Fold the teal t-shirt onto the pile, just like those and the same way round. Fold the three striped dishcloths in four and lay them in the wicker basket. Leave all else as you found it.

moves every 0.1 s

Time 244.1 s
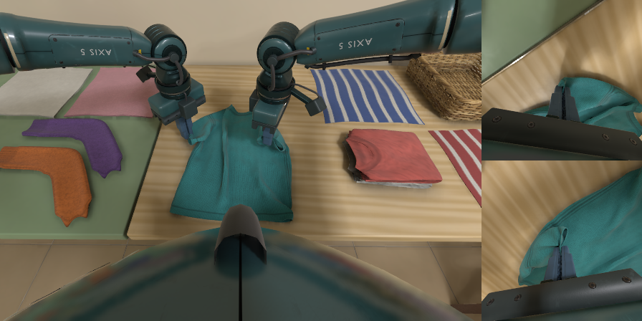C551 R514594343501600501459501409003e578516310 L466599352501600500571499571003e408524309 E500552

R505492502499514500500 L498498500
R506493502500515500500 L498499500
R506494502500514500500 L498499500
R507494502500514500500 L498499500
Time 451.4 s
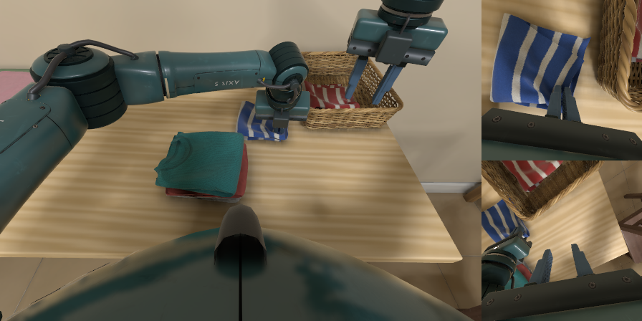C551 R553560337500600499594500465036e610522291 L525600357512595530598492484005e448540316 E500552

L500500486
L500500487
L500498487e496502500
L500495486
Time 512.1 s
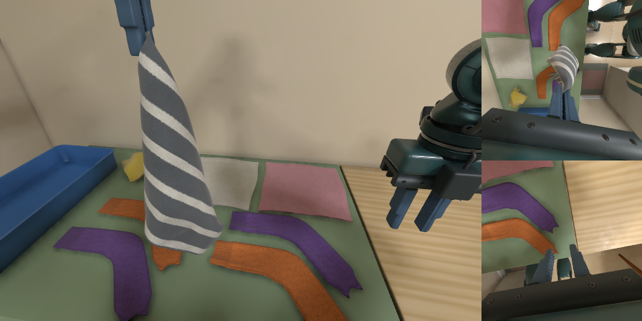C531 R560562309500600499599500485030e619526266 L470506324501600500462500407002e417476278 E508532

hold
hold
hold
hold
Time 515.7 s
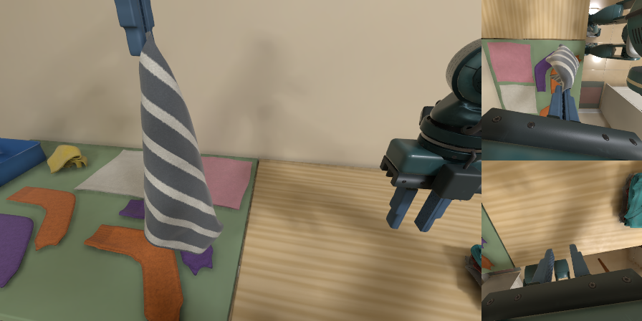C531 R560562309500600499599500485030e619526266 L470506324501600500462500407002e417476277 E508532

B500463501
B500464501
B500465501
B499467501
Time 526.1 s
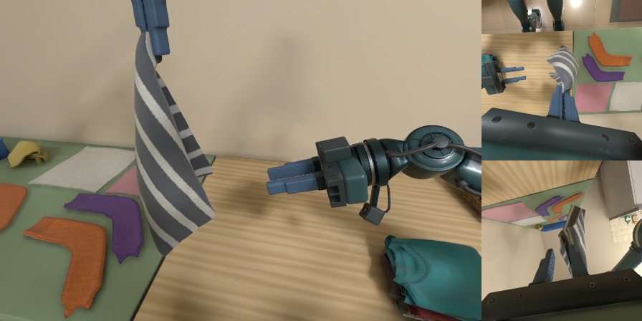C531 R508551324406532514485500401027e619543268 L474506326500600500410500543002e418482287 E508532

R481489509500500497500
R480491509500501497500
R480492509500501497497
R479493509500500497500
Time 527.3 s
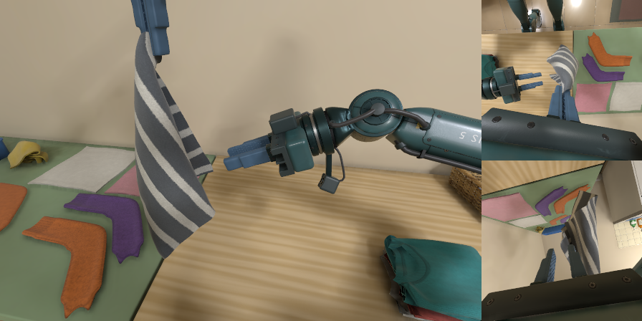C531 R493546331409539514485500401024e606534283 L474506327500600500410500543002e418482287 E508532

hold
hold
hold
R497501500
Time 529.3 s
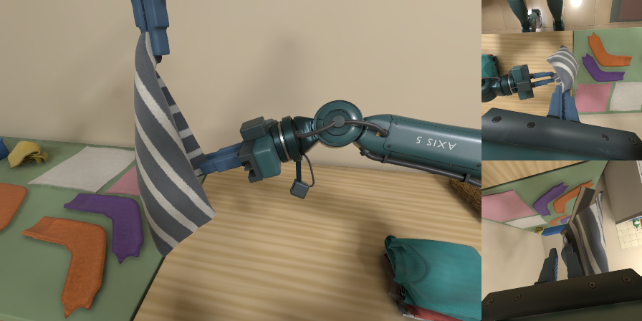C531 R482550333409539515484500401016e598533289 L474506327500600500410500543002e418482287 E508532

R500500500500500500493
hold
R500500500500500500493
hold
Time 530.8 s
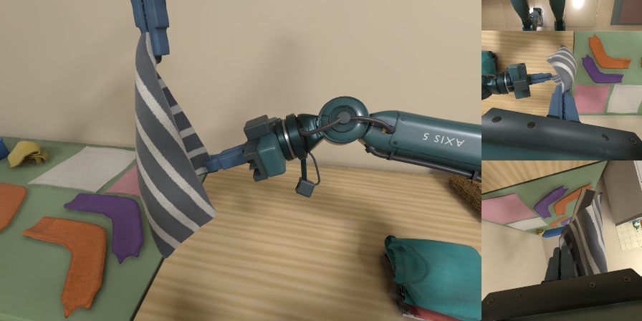C531 R484549332410542515484500401002e599531287 L474506327500600500408500538002e418481287 E508532

R511499497500500496500 L500501500500492501500
R513499497499500495500 L500501500500491501500
R514499497499500494500 L500501499500490500500
R515498496499499493500 L500501499500489500500
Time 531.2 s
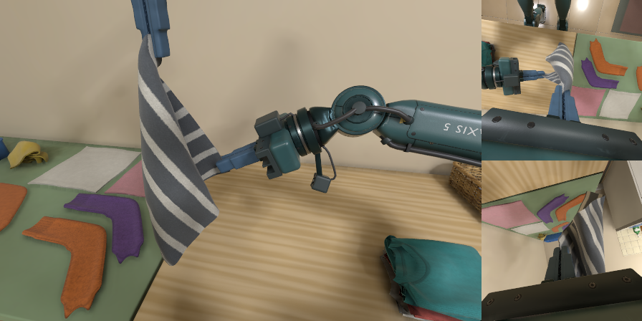C531 R490549331413548514484500401002e602527285 L474507326500600500404500526002e418481286 E508532

R516498496499499493500 L500502500500488500500
R516498496499500494500 L501502500500487500500
R516498496499500493500 L500502499501487500500
R515498495499500493500 L500502499501488500500
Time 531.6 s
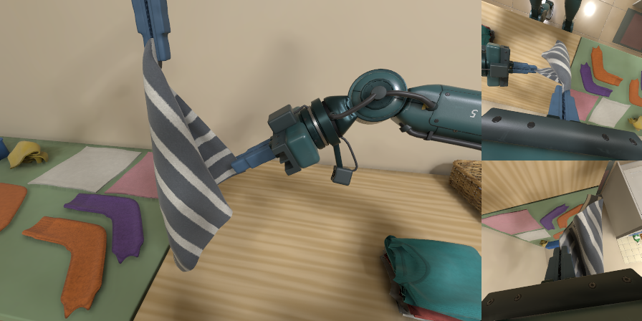C531 R496548329418556513484500401002e605523282 L474508326500600500400500508002e417480285 E508532

R515497496498500493500 L500503499500488501500
R514497496498500493500 L500503500500488501500
R514497496499500493500 L500502500500488500500e501495495
R514497495499500493500 L500502499500487500500
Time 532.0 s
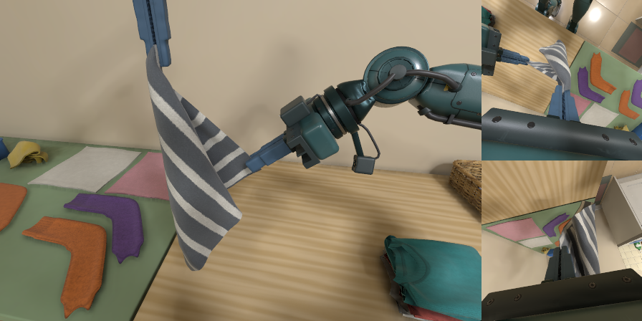C531 R502546327424564512484500401002e606520279 L474509326500600500400500491002e417479284 E508532

R514497495499500493500 L500502498500487501500
R512496495499500493500 L500504499500488501500
R512496495499500492500 L500504499500488500500
R512495495499500492500 L500504499500488500500
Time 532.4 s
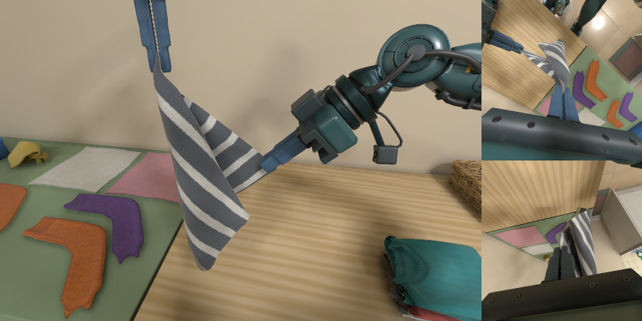C531 R508545325432572511484500401002e607516277 L474511326499600500404500472002e417478283 E508532

R512495495498500492500 L501505499500488500500
R511495495498500492500 L502506499500488500500
R511494494499500492500 L501506498500488500500
R511493494499499492500 L500506498500488500500
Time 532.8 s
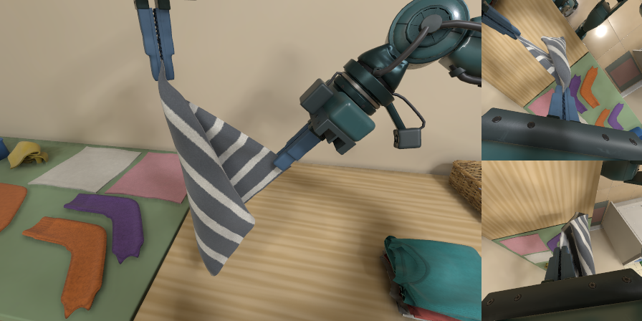C531 R513543323441580509484500401002e607512275 L475513325500600500410500456002e417478282 E508532

R511493495499499492500e496486495 L501506498500487500500
R510494495499500492500e495486496 L501506498500487500500
R509493494499500492500 L501507498500488500500
R510493494499500492500 L501507498501488500500
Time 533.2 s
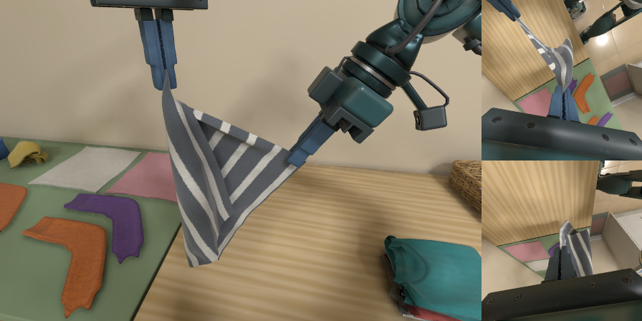C531 R517540320450587508485500401002e605506273 L475516324500600500420500440002e417477280 E508532

R510494495498500492500 L501508498500488500500e496503503
R509494495498500492500 L501508498500488500500e496504504
R508494495499500491500 L501508499500488500500e498502501
R508495495499500491500 L501508498500487501500e498502501
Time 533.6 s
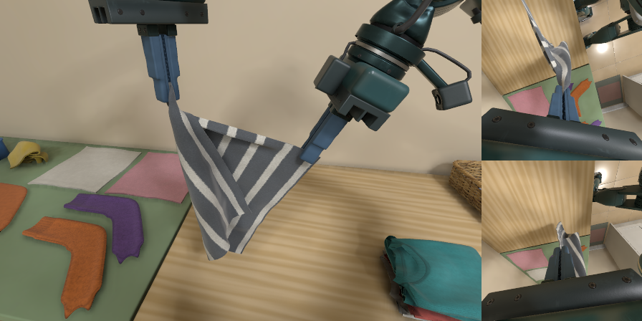C531 R521537318461592506485500401002e603502272 L475519323500600500432500427002e416478281 E508532

R508495495499500492500 L501508497500487501500e496504504
R508495496499500492500 L501509498500488500500e496503503
R508495496499500492500 L501509498500488500500e498501499
R507495495499500491500 L501509497500488500500e499500498
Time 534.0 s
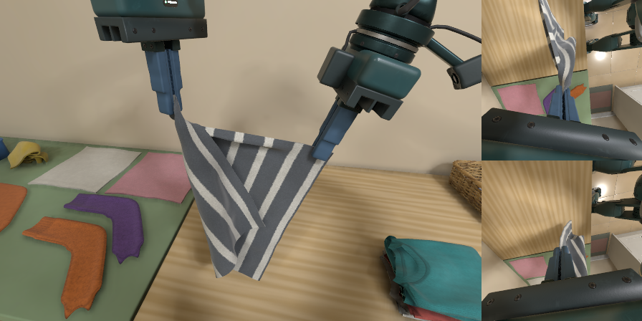C531 R524535316473596504485500401002e600498272 L476523322500600500447500415002e414479282 E508532

R507495495498500491500 L502509497500488500500e497502502
R507495495498500492500 L501510498500488500500e495505505
R507495495499500492500 L501511498500488500500e497504503
R506496495499500492500 L502511497500488500500e499501500
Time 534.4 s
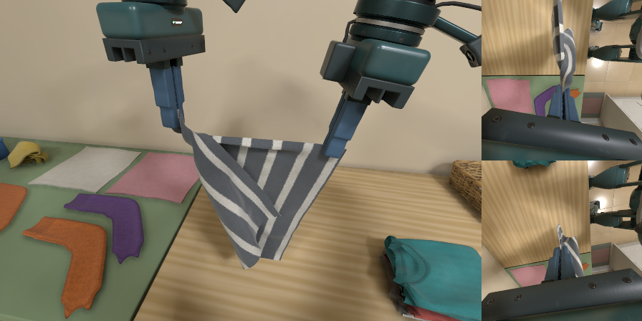C531 R527533314484599502484500401002e597495271 L477528321500600500462500407002e413480283 E508532

R505496496499500492500 L502509497501489500500e500499498
R505497496499500493500 L501509498500490500500e499501500
R504497497499500494500 L501508498500491500500e498503503
R503497497499500495500 L500507498500493500500e497504504
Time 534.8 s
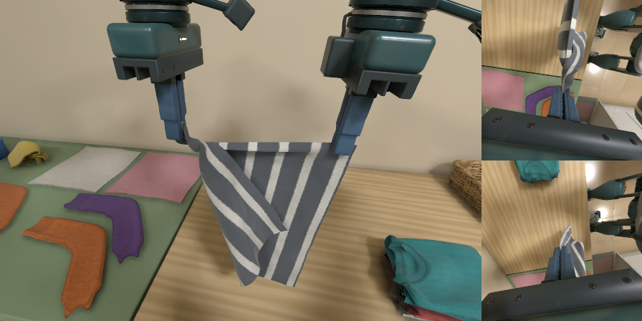C531 R529531312495600501484500401002e594492271 L477531320500600500477500403002e413481283 E508532

R503498498499500496500 L500506499500494500500e497504504
R502498498500500497500 L500505499500495500500e499502503
R501498499500499498500 L501503499500497501500e500500501
R501499499 L500502499500498501500
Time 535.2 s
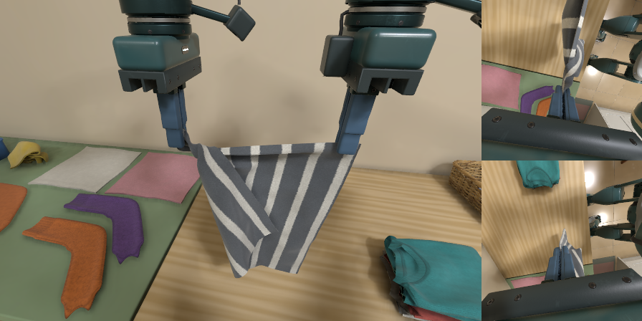C531 R530531311499600500485500401002e593491271 L477533320500600500483500401002e412482284 E508532

R501500500500500499500 L500501500
hold
hold
hold
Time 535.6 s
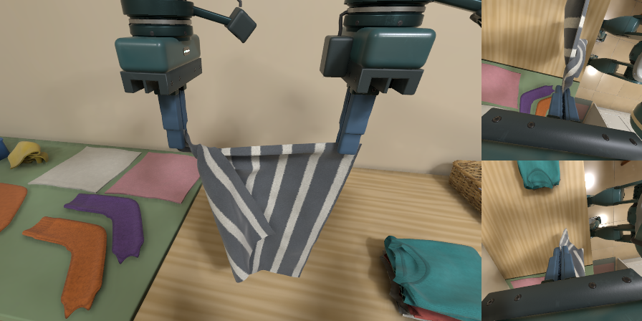C531 R530531311500600500485500401002e592491271 L478534320499600500484500401002e412482284 E508532

hold
hold
hold
hold
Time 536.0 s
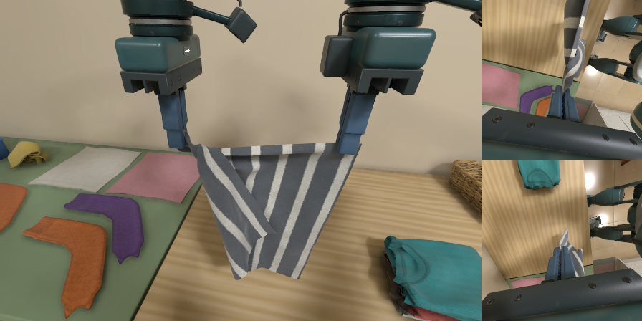C531 R530531311500600500485500401002e592491271 L478534320499600500484500401002e412482284 E508532

hold
hold
hold
hold
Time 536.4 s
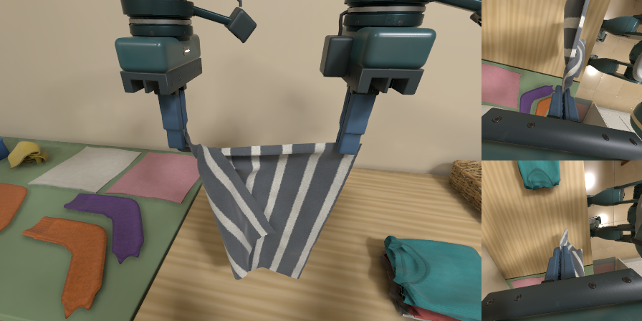C531 R530531311500600500485500401002e592491271 L478534320499600500484500401002e412482284 E508532

hold
hold
hold
hold
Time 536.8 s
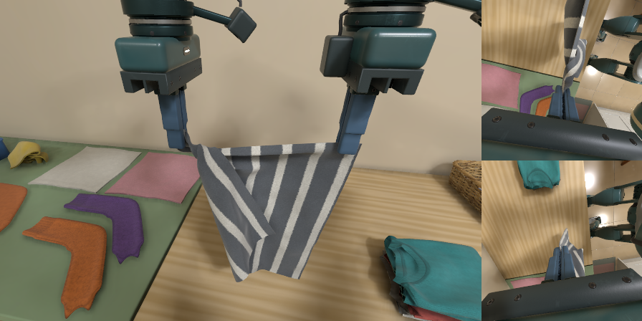C531 R530531311500600500485500401002e592491271 L478534320499600500484500401002e412482284 E508532

hold
hold
hold
R499500500500500502500 L501499500500503500500
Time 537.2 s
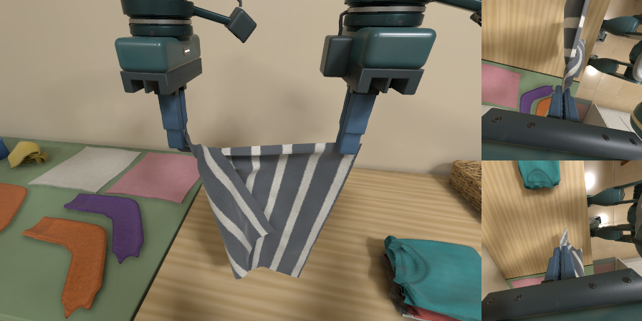C531 R530531311500600500485500401002e592491271 L478534320499600500484500401002e412482284 E508532

R498500500500500504500 L502497500500506500500
R498501500501500507500 L503495499500509500500
R497502501502500509500 L504493499500512500500
R496502501501500510500 L505492499500514500500
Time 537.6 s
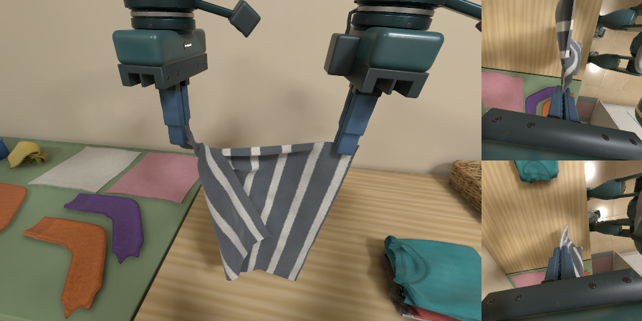C531 R529531311491600502485500401002e596493270 L479532319499600500472500404002e413482285 E508532

R495501501501500511500 L506492500500514500500
R495501500502500511500 L505493500500514500500
R496501500502500511500 L505493499500514499500
R496501500501500511500 L505492499500515499500
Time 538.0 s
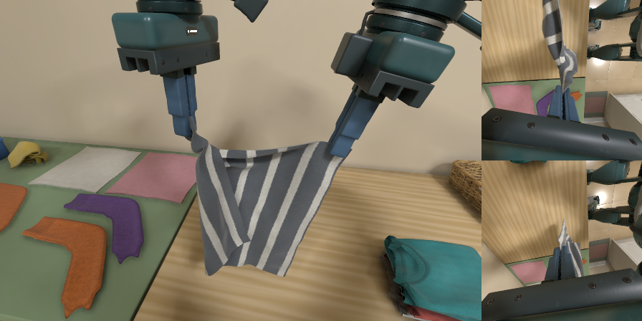C531 R527532312476597504484500401002e602497269 L481529319500600500452500412002e414483286 E508532

R496501501501500510500 L505492499500515500500
R496501501502500510500 L506493499500515500500
R496501501502500511500 L506493499500514500500
R496501500501500511500 L505492499500514500500
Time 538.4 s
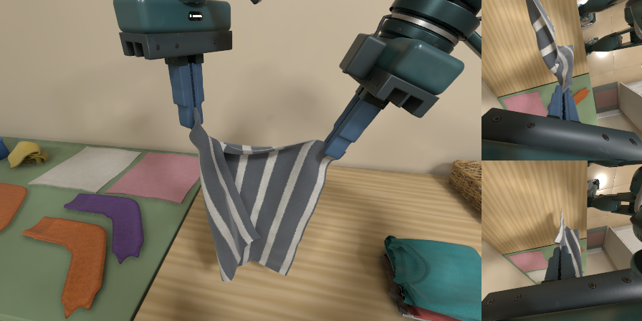C531 R526532312461592506484500401002e607502268 L483525319500600500435500424002e416483288 E508532

R496501500501500510500e511509494 L505492499500515500500
R496500501502500510500 L505493499499515500500
R496500501502500510500 L505493499499514500500
R497500501501500508500 L504495499500511500500
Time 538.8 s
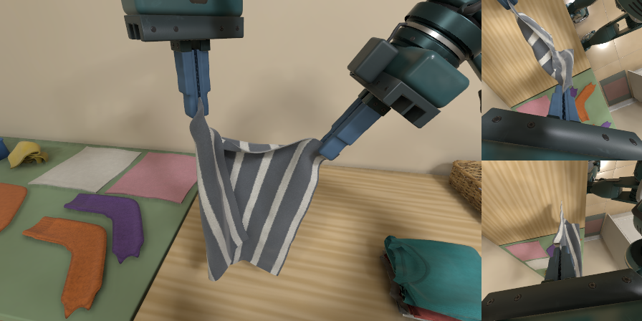C531 R524532312448585508484500401002e612506265 L486522318500600500420500440002e418483290 E508532

R498500500500500506500 L502496500500508500500
L501498500500511500500
L501499500500517500500
L500500500500524500500e499504504
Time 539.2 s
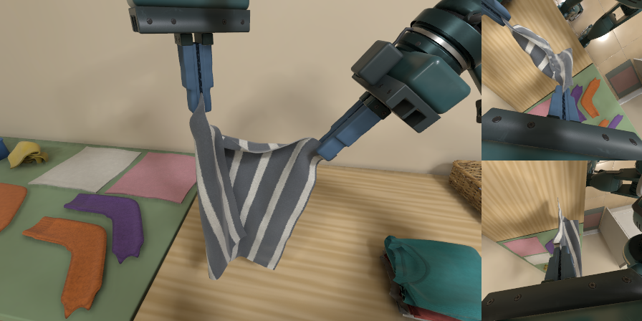C531 R523532312443582508484499401002e613508265 L486521318500600500411500455002e419484291 E508532

L499500500500531500500
L500500500500537500500
L500501500499540500500
L500501500499542500500
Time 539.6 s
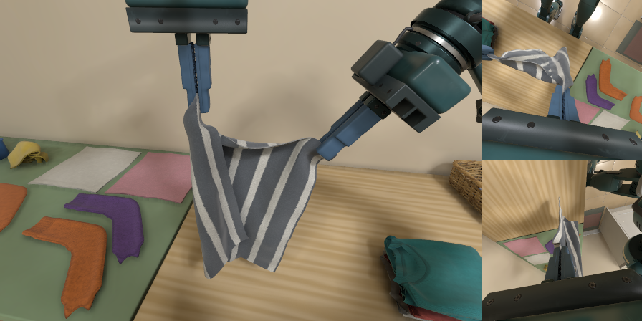C531 R523532312443582508484499401002e613508265 L486521318500600500400500505002e419488294 E508532

L500500500499543499500e499507507
L500500500500543500500e500500500
L500500500500543500500e500500499
R500500500 L500500500500543500500e500499499
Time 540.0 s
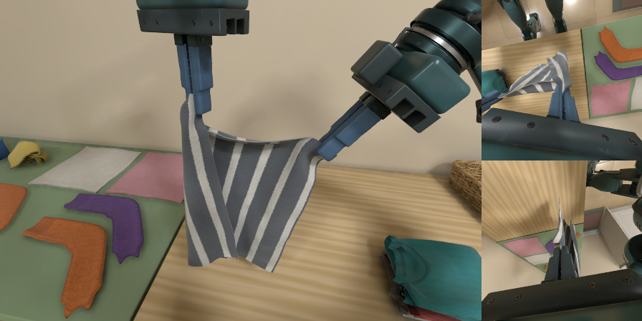C531 R523532312443582508484499401002e613508265 L486521318500600500422500563002e418489296 E508532

L500500500499542500500e500500500
L500500500499542500500e500499499
L500500500500543500500
L500500500500543500500e499500500
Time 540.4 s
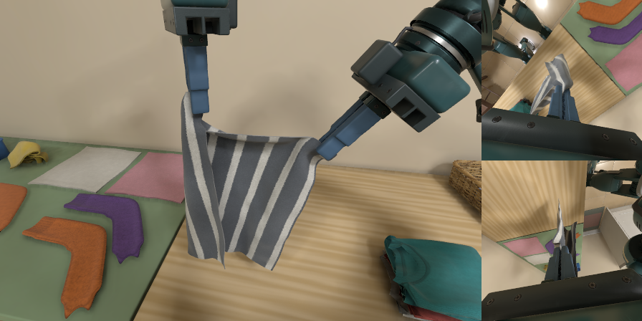C531 R523532312443582508484499401002e613508265 L486521318500600500474500596002e419490296 E508532

L500500500500543500500e500500500
L500499500499543500500e500498498
L500500500499543500500e500501500
L500500500500543499500e500499499
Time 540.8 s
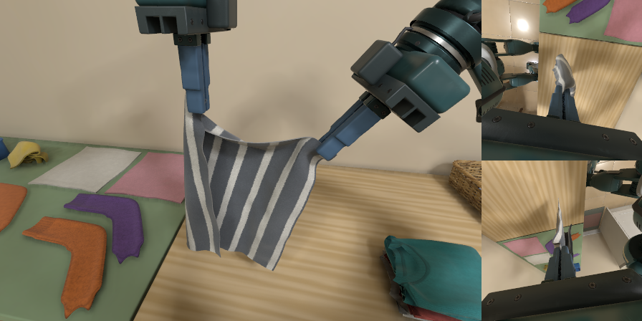C531 R523532312443582508484499401002e613508265 L486521318500600500535500593002e419489296 E508532

L500500500500543500500e499501501
L500500500500543500500e500501502
L500501500499543500500e500500501
L500500500499539500500
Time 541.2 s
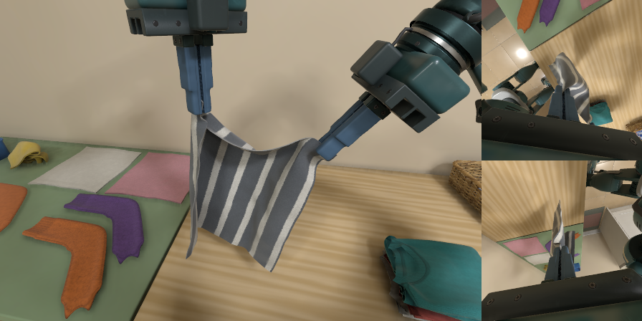C531 R523532312443582508484499401002e613508265 L486521318500600500584500555002e418490296 E508532

L500499500500534500500e500498498
L500500500500528500500
L500500500500521500500e500500499
L500500500500512500500
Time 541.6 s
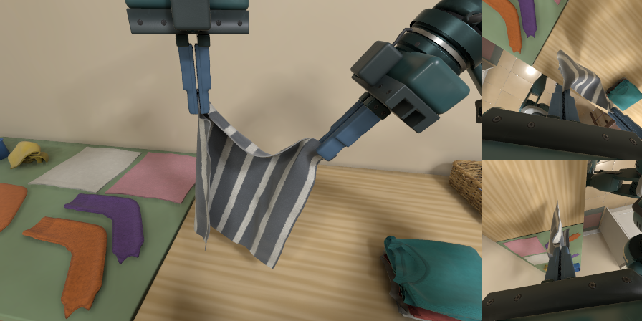C531 R523532312443582509484499401002e613508265 L486521318500600500599500516002e418490296 E508532

hold
hold
hold
hold
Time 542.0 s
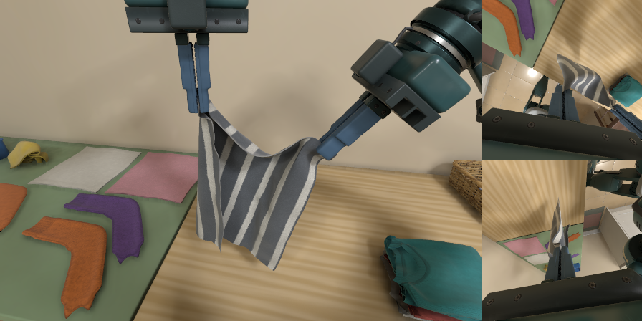C531 R523532312443582508484499401002e613508265 L486521318500600500599500512002e418490296 E508532

hold
hold
hold
R500500500500500499500 L500501500500503500500
